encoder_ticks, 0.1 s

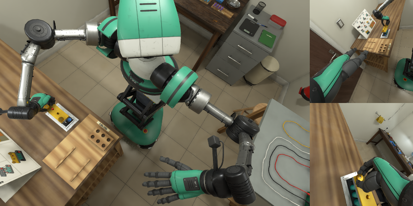R joints 113 36 -121 81 -77 110 -7, 487 -284 955, -1 -1 -100, -70 -72 1, 19, tips 15 30 124, 21 63 126, 4 65 125, -13 58 121, -28 60 109. L joints 52 96 -7 102 125 -98 -12, 343 387 1223, -17 -9 -98, -79 61 8, 49, tips 69 -87 87, 34 -146 93, 6 -157 98, -23 -147 95, -49 -123 82. Torso joints 261. Base. Camera 439 268 1798, -39 -15 -91, -62 77 14
3336,2456,672,2969,1172,3295,1964,19,15,30,124,21,63,126,4,65,125,-13,58,121,-28,60,109,2635,3140,1965,3203,3465,928,1907,49,69,-87,87,34,-146,93,6,-157,98,-23,-147,95,-49,-123,82,261,0,0,2048

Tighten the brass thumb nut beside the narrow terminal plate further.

3356,2465,658,3022,1125,3275,1885,23,15,28,124,20,66,126,4,68,126,-13,62,121,-28,64,109,2637,3141,1964,3204,3466,928,1907,49,69,-88,87,34,-146,93,5,-157,98,-23,-148,93,-48,-124,83,261,0,0,2048
